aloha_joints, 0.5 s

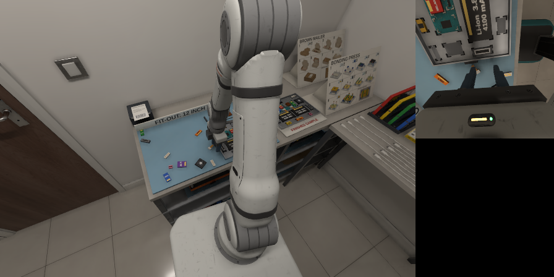R joints 7 21 134 0 25 79, 430 -47 58, 0 0 -100, -100 -7 0, 40. Torso joints 492. Base. Head -17 52. Camera -4 127 697, 59 -18 -78, -29 -96 0
[0.124, 0.373, 2.332, -0.004, 0.433, 1.384, 0.36, 0.492, 0.000, 0.000, 0.000, -0.299, 0.899]

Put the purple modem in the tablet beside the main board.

[-0.232, 0.366, 2.365, 0.004, 0.409, 1.955, 0.36, 0.492, 0.000, 0.000, 0.000, -0.299, 0.899]
